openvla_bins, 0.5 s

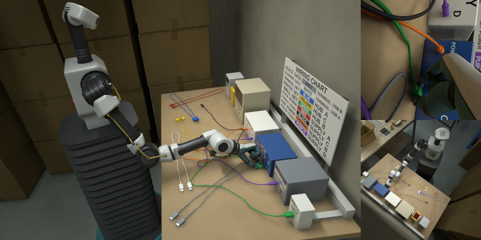R 349 203 1122, 65 76 -2, 59 -49 64, 3, tips 15 34 124, 16 59 126, 7 44 69, -10 40 60, -21 39 55. Base. Camera 1658, -10 -84 -53

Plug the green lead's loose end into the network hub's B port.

125 118 121 128 128 128 0 127 128 129 128 128 128 128 128 125 128 129 126 127 128 126 128 128 128
